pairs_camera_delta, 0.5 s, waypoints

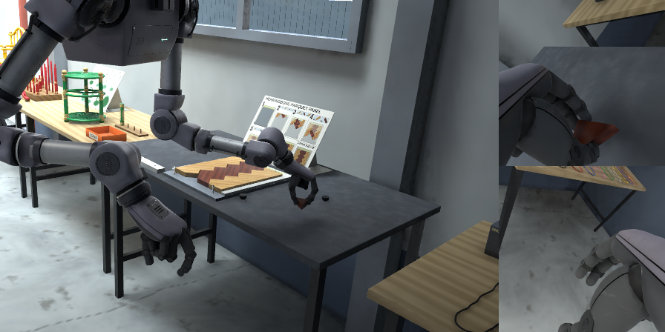R -162 190 906, -8 95 30, 95 16 -26, 56, tips 15 11 124, 24 82 125, 5 82 125, -11 40 66, -27 38 59. L 168 109 1464, 0 95 32, -98 7 -21, 23, tips 15 -27 124, 22 -65 125, 5 -65 125, -12 -43 56, -28 -41 51. Base. Camera 613, 7 -95 -30

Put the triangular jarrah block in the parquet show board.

R: position x=+0 y=+0 z=+0 grip=+1 thumb thumb_x=+0 thumb_y=+0 thumb_z=+0 index index_x=+0 index_y=+0 index_z=+0 middle middle_x=+0 middle_y=-1 middle_z=+0 ring ring_x=+0 ring_y=+0 ring_z=+0 little little_x=+0 little_y=+0 little_z=+0 | L: position x=+0 y=+0 z=+0 rotation rx=+0.0 ry=-0.1 rz=+0.4 grip=-15 thumb thumb_x=+1 thumb_y=-12 thumb_z=-3 index index_x=+0 index_y=+7 index_z=-2 middle middle_x=+0 middle_y=+5 middle_z=-2 ring ring_x=+0 ring_y=+0 ring_z=+0 little little_x=+0 little_y=+0 little_z=+0 | base forward=-20 left=+1 turn_left=+2.4
